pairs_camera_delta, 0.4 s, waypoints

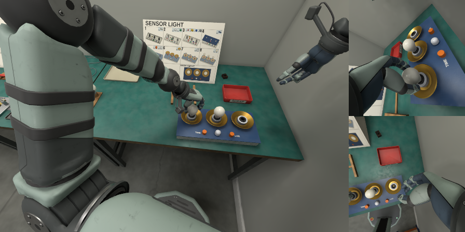R 345 -119 438, -67 57 48, 63 9 77, 15, tips 12 25 104, 20 53 105, 5 53 105, -8 34 56. L 78 -30 580, 1 58 82, -92 32 -22, 48, tips 12 -9 105, 20 -69 105, 6 -69 105, -8 -34 56. Base. Head 22 54. Camera 548, 0 -58 -81

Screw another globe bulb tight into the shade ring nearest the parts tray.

R: position x=+0 y=+0 z=+0 grip=+1 thumb thumb_x=+0 thumb_y=+0 thumb_z=+0 index index_x=+0 index_y=+0 index_z=+0 middle middle_x=+0 middle_y=+0 middle_z=+0 ring ring_x=+0 ring_y=+0 ring_z=+0 | L: position x=+0 y=+0 z=+0 grip=-10 thumb thumb_x=+0 thumb_y=-3 thumb_z=+0 index index_x=+0 index_y=+7 index_z=+0 middle middle_x=+0 middle_y=+6 middle_z=+0 ring ring_x=+0 ring_y=+0 ring_z=+0 | base forward=+0 left=+0 turn_left=+0.0
